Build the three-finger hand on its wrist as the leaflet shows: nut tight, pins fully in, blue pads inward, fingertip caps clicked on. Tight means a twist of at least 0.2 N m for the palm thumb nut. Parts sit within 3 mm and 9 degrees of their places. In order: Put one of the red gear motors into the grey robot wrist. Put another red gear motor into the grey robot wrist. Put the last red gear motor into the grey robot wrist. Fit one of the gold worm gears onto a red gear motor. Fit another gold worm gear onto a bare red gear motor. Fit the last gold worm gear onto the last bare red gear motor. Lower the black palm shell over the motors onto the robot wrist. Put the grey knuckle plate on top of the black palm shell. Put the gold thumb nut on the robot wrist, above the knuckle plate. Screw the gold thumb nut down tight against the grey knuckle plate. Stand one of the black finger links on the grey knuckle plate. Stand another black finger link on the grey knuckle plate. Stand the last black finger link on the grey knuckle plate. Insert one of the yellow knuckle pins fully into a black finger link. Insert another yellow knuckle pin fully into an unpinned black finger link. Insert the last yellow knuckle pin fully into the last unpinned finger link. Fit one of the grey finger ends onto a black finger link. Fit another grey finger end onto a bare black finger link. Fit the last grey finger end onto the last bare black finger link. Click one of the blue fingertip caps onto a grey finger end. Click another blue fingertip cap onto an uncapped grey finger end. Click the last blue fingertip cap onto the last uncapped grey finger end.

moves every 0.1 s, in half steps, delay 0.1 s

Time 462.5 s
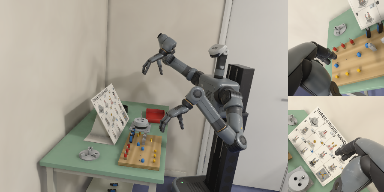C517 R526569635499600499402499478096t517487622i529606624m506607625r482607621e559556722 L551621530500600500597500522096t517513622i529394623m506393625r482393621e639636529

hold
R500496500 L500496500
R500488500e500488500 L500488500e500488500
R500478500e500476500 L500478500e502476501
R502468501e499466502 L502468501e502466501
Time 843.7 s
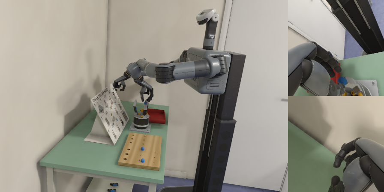C517 R463625700500600500401500516007t517530607i525563609m506544575r487540567e574571723 L516611613496600506408498460023t516473623i525433625m506433625r487460567e534549527

L500506500
L500510500
L500514500
L499514502
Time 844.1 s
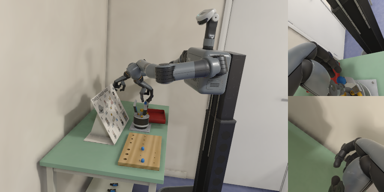C517 R463625700500600500401500516007t517530607i525563609m506544575r487540567e574571723 L516613613496600506408498460022t516473623i525434625m506434624r487460567e534551527

L499512502
L500508500
hold
hold
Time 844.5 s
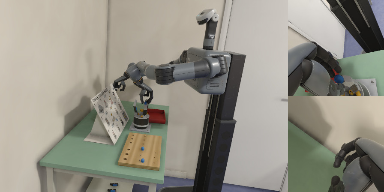C517 R463625700500600500401500516007t517530607i525563609m506544575r487540567e574571723 L516615613496600506408498460022t516473623i525434625m506434624r487460567e534552528

hold
Lt500495500i499506500m500504500
hold
Li499506499m500504500
Lt500496500i499506499m500505500
Lt500496500i499506500
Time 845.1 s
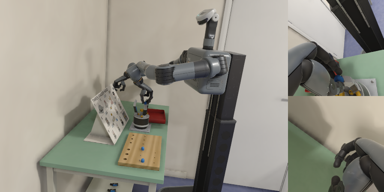C517 R463625700500600500401500516007t517530607i525563609m506544575r487540567e574571723 L516615613496600506408498460013t516469623i525440625m506439624r487460567e534552528

Lt501501500i500499500m500505500
Li500499500m500505500
Lt501494499i500504499m500501500
Lt501487497i499508498m500502498r500500498
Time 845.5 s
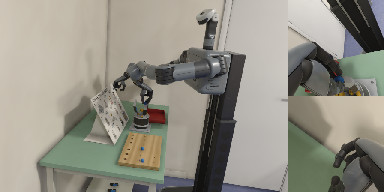C517 R463625700500600500401500516007t517530607i525563609m506544575r487540567e574571723 L516615613496600506408498460012t517470624i525441625m506443625r487460567e534551528

Lm500501498r500500497
L500498500t501488497m500503498
L500496500i499508498m500504498r500500497
L500494500m500505498r500500497
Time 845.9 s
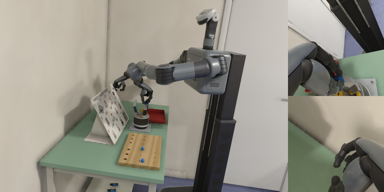C517 R463625700500600500401500516007t517530607i525563609m506544575r487540567e574571723 L516614613496600506408498460008t516467624i524442625m506442624r487460564e534551528

L500492500t501488496i499508497
L501492498r500500497
L501496498
Lt502487496r500499497
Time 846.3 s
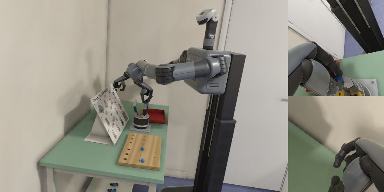C517 R463625700500600500401500516007t517530607i525563609m506544575r487540567e574571723 L516613613496600506408498460008t516467623i524442625m506442624r487459560e534551527

hold
Lr500499498
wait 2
L500504500i499508497r500499499
L500508500
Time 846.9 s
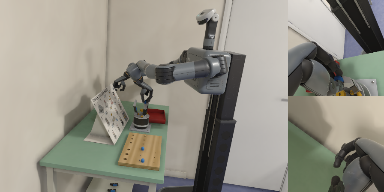C517 R463625700500600500401500516007t517530607i525563609m506544575r487540567e574571723 L516613613496600506408498460008t516467623i524442625m506442624r487458557e534551527

L500508500
L500506500
hold
hold
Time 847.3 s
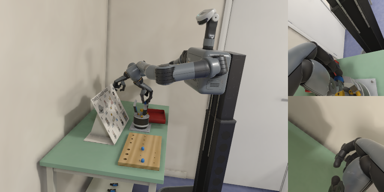C517 R463625700500600500401500516007t517530607i525563609m506544575r487540567e574571723 L516615613496600506408498460008t516467623i524443625m506442624r486457556e534552528

Lt502491497i500506498m500504498
Lt501497499i500502499m500501499
Lt500501500i500499500m500499500
L500498500t500501500i500499500m500498500
Lt500501500i500498500m500498500
Lt500502500i500498500m500497500
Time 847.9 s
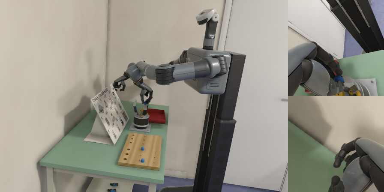C517 R463625700500600500401500516007t517530607i525563609m506544575r487540567e574571723 L516614613496600506408498460012t516469624i525441625m506440624r486457556e534552527

L500494500t500505500i501493500m500494500r500501502e497490501
L500486500t501505500i501493500m500494500r500501505
L500474500t501503500m500495500r500502506
L500468500r500502506
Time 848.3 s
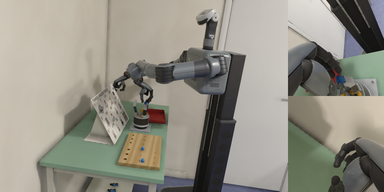C517 R463625700500600500401500516007t517530607i525563609m506544575r487540567e574571723 L516611613496600506408498460024t516474624i525433625m506434624r487459561e534549527

L500472500r500501505
L500482500r500500504
L500490500
hold
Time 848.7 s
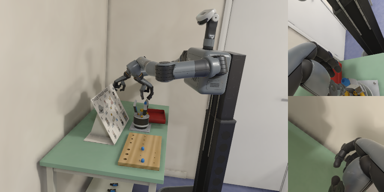C517 R463625700500600500401500516007t517530607i525563609m506544575r487540567e574571723 L516607613496600506408498460025t517474624i525433625m506433624r487460566e534548527

hold
hold
L502494501t500502500i500498500m500498500
L501488498
L500488489500492500500
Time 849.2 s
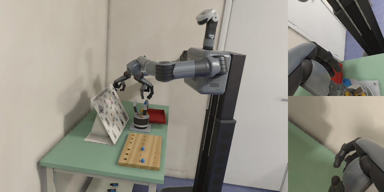C517 R463625700500600500401500516007t517530607i525563609m506544575r487540567e574571723 L516606613496600506408498460027t516475624i525431625m506432624r487460566e534547527

L502492479498482499500
L501504460498468499500
L501518444499456497500e532496425
L501536427499444497500e547498409
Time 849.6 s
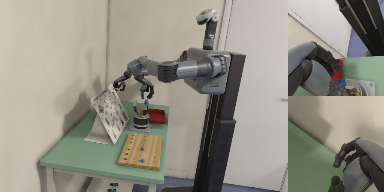C517 R463625700500600500401500516007t517530607i525563609m506544575r487540567e574571723 L516607606495600504419498441028t516476624i526431625m506431624r487460566e538546516

L500548418498434499500e560500403
L500554414498430499500e574504402
L500554414501430498500e578502413
L500556414501430498500e581498422
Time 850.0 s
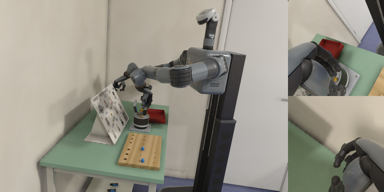C517 R463625700500600500401500516007t517530607i525563609m506544575r487540567e574571723 L515618587495600501459499409028t516476624i526431625m506431624r487460566e553547496

L500556414499430497500e581494433
L499554416498430499500e578494445
L497554415500430500500e577494453
L498556413500430500500
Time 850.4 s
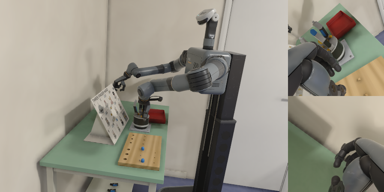C517 R463625700500600500401500516007t517530607i525563609m506544575r487540567e574571723 L515630568497600498510499401028t516476624i526431625m506431624r487460566e570546483

L498554413501430498500
L499554416503430499500
L499554416502432501500
L502548425500440500500
